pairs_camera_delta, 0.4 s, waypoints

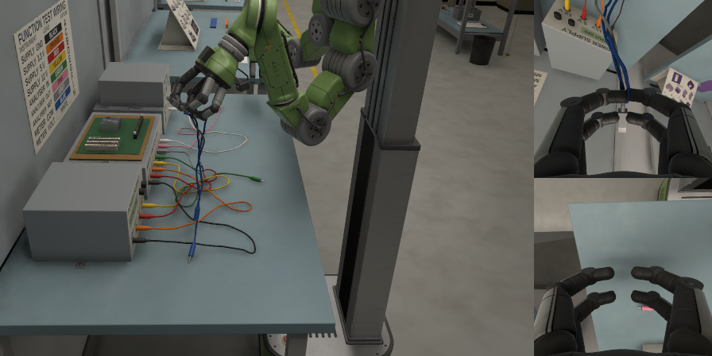R -40 -371 2076, -5 87 49, 6 49 -87, 20, tips 19 -18 131, 18 18 131, -18 18 130, -18 -18 131. L -170 -135 1097, -61 79 1, 54 43 -72, 0, tips 20 8 130, 18 -2 127, -18 -12 132, -18 12 133. Base. Camera 781, 5 -87 -49

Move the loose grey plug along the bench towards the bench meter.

R: position x=+0 y=+0 z=+0 grip=-1 thumb thumb_x=+0 thumb_y=+0 thumb_z=+0 index index_x=+0 index_y=+0 index_z=+0 middle middle_x=+0 middle_y=+0 middle_z=+0 ring ring_x=+0 ring_y=-1 ring_z=+0 | L: position x=-20 y=-65 z=+23 rotation rx=-2.7 ry=+4.2 rz=+7.9 thumb thumb_x=-1 thumb_y=-18 thumb_z=-15 index index_x=+0 index_y=+24 index_z=-20 middle middle_x=+0 middle_y=+36 middle_z=-30 ring ring_x=+0 ring_y=-36 ring_z=-31 | base forward=+0 left=+0 turn_left=+0.0
